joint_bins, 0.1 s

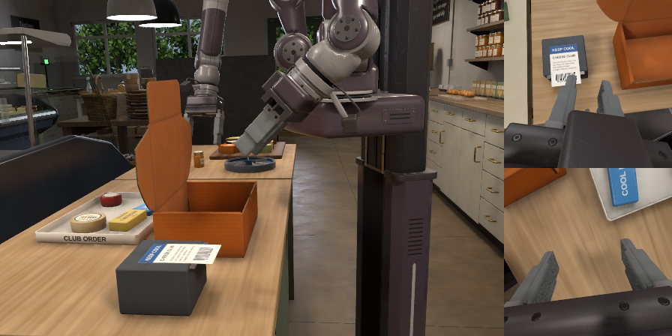R joints 15 7 40 123 70 18 38, 325 -193 168, 14 27 -95, 86 -51 -2, 80. L joints 71 15 24 126 -108 -48 9, 293 377 239, 64 -30 -71, -53 -84 -13, 30. Torso joints 776. Base. Camera 421 1082 351, -18 -96 -21, -98 19 -3

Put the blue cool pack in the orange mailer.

120 142 124 116 128 127 135 217 128 128 128 128 128 128 128 82 128 128 128 128
